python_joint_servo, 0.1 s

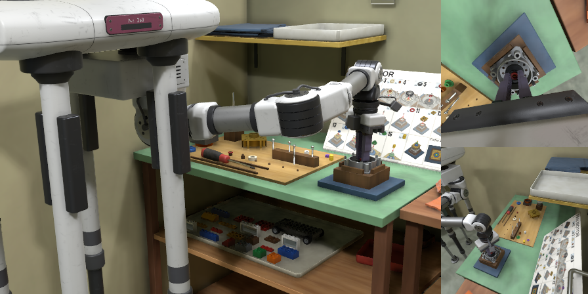R joints 85 97 -84 93 -82 96 -142, 664 -328 869, -1 1 -100, -48 -88 0, 15. Torso joints 520. Base. Camera -696 -983 1309, 73 62 -27, 64 -77 -2
arm.servo_j([1.477, 1.699, -1.460, 1.622, -1.429, 1.683, -2.480])
arm.gripper.move(0.015)
torso.move(0.520)
base.move(0.000, 0.000, 0.000)

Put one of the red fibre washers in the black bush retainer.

arm.servo_j([1.478, 1.698, -1.461, 1.624, -1.431, 1.681, -2.479])
arm.gripper.move(0.030)
